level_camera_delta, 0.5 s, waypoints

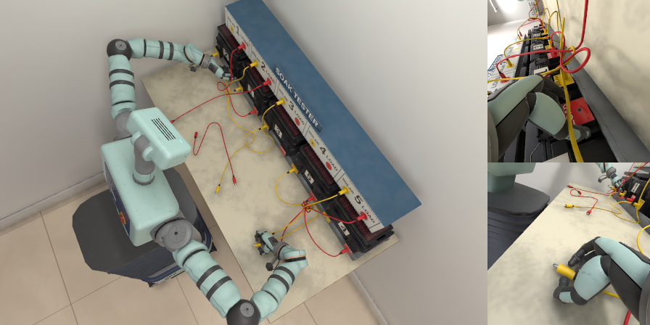R 80 1267 172, -47 87 -13, -27 0 96, 12, tips 14 22 90, 14 57 91, 5 37 62. L -35 1195 930, 72 57 40, -53 8 84, 36, tips 13 -6 105, 13 -73 105, 6 -37 62. Base. Camera 1265, 2 93 38, 100 -2 0

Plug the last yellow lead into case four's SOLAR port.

R500500500500500500501t500499501i500500500m500500500 L380441438499501499501t500500500i500500500m500500500 B500500500
